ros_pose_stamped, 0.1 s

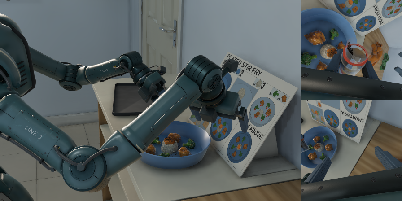R 604 -301 220, 47 44 -76, 67 -74 -1, 110. L 568 -28 141, 47 -60 -65, 6 -71 70, 44. Base. Camera 193 -1068 611, 27 89 -37, 96 -28 1
right_pose: {position: {x: 0.6042, y: -0.3006, z: 0.2200}, orientation: {x: -0.878, y: -0.334, z: -0.319, w: 0.128}}
right_gripper: {position: 0.1100}
left_pose: {position: {x: 0.5680, y: -0.0275, z: 0.1408}, orientation: {x: 0.899, y: 0.120, z: 0.215, w: 0.362}}
left_gripper: {position: 0.0436}
base: {forward: 0.0000, left: 0.0000, turn_left: 0.000}

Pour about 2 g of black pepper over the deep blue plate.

right_pose: {position: {x: 0.6042, y: -0.3005, z: 0.2202}, orientation: {x: -0.878, y: -0.334, z: -0.319, w: 0.128}}
left_pose: {position: {x: 0.5612, y: 0.0054, z: 0.1422}, orientation: {x: 0.899, y: 0.061, z: 0.265, w: 0.343}}
left_gripper: {position: 0.0342}
base: {forward: -0.0001, left: -0.0001, turn_left: 0.000}
